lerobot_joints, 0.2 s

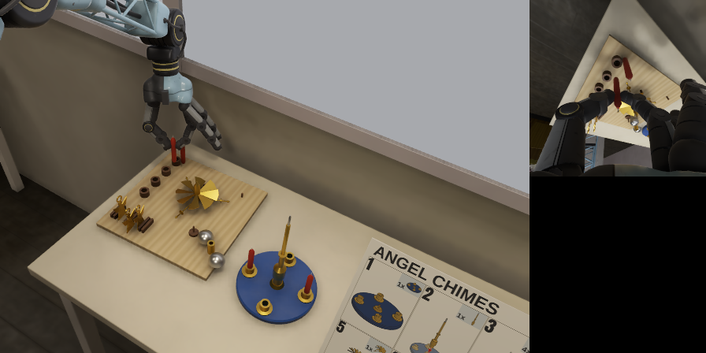R joints 4 74 -11 53 3 67 71, 871 -159 110, -24 -10 -97, 17 -98 6, 6, tips 0 -16 175, 30 108 169, 0 13 178, -30 110 169. Torso joints 638. Camera 24 -406 852, 72 1 -70, 10 -99 9
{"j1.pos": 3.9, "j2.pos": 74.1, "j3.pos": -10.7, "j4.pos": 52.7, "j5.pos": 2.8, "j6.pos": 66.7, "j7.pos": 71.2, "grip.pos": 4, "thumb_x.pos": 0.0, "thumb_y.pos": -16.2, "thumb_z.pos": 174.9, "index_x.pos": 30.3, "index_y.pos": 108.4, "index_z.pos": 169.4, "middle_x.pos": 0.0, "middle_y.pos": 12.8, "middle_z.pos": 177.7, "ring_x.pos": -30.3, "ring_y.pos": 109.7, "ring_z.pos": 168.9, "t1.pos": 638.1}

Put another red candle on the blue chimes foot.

{"j1.pos": 5.4, "j2.pos": 70.0, "j3.pos": -11.0, "j4.pos": 58.2, "j5.pos": 2.5, "j6.pos": 65.3, "j7.pos": 69.0, "grip.pos": 0, "thumb_x.pos": 0.0, "thumb_y.pos": 0.1, "thumb_z.pos": 167.1, "index_x.pos": 30.3, "index_y.pos": 100.7, "index_z.pos": 174.3, "middle_x.pos": 0.0, "middle_y.pos": -15.1, "middle_z.pos": 163.4, "ring_x.pos": -30.3, "ring_y.pos": 103.1, "ring_z.pos": 172.8, "t1.pos": 638.0}
